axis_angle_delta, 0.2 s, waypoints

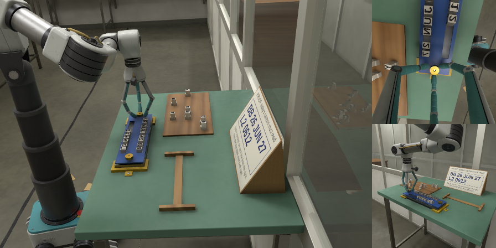R 423 -102 44, 0 -1 -100, -80 60 0, 31, tips 0 -22 199, 19 11 199, -19 11 199. Base. Camera 382 -1311 680, 16 85 -50, 98 -21 -5

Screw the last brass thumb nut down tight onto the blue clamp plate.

position: 0.0 -0.1 0.0; rotation: 0.00 0.00 1.00 33.5; gripper: 3.1; thumb: 0.0 0.1 0.0; index: 0.0 0.0 0.0; middle: 0.0 0.0 0.0
base: 0.0 0.0 0.0
